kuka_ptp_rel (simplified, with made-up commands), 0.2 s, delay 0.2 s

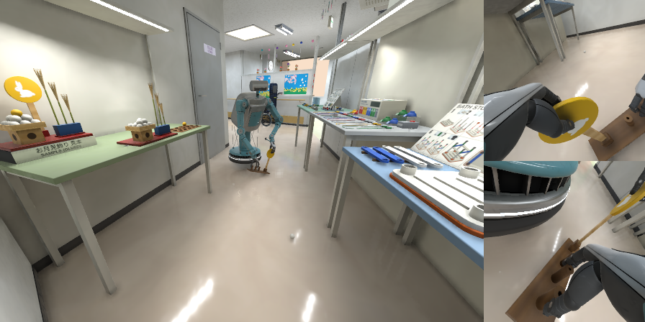R joints 27 9 -36 41 49 -29 -84, 322 -161 151, -7 -26 -96, 18 94 -27, 79, tips 15 0 125, 22 96 127, 4 92 126. L joints 51 37 -101 88 -39 -33 126, 386 98 294, -9 -36 -93, -97 24 1, 4, tips 15 -38 124, 21 -56 125, 4 -57 125. Torso joints 17. Base. Camera 1681 -1709 1036, -66 65 -37, 70 71 -1

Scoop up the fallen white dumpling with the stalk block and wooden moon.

R: PTP_REL {A1 -0.13, A2 0.13, A3 0.01, A4 0.45, A5 -0.30, A6 -0.15, A7 0.37}
R: GRIP(64.7)
L: PTP_REL {A1 0.11, A2 0.18, A3 -0.04, A4 0.38, A5 0.18, A6 -0.15, A7 -0.20}
L: GRIP(0.0)
